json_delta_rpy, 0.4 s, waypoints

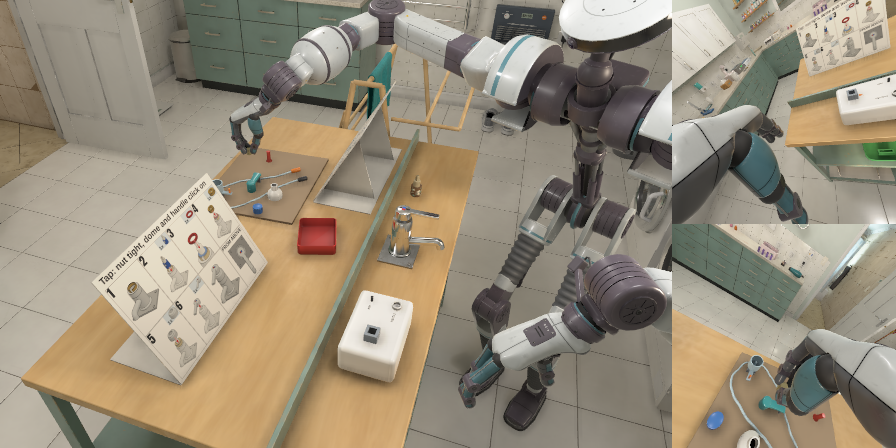R 547 -773 187, 2 1 -100, 37 -93 0, 4, tips 22 46 152, 33 70 154, 8 70 154. L 752 229 232, 0 0 -100, -83 56 0, 119, tips 22 14 152, 30 -130 154, 6 -130 154. Base. Camera 1320 396 985, -55 -56 -62, -72 70 0

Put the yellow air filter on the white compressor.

{"right": {"position": {"x": 22.9, "y": 166.8, "z": 6.3}, "rotation": {"roll": 0.8, "pitch": 1.2, "yaw": -21.0}, "grip": 0.00, "thumb": {"thumb_x": 1.6, "thumb_y": 11.4, "thumb_z": -3.0}, "index": {"index_x": -1.5, "index_y": -6.8, "index_z": -2.5}, "middle": {"middle_x": -0.4, "middle_y": -4.8, "middle_z": -2.6}}, "left": {"position": {"x": 0.1, "y": -0.1, "z": 0.1}}, "base": {"forward": 0.1, "left": 0.0, "turn_left": 0.0}}
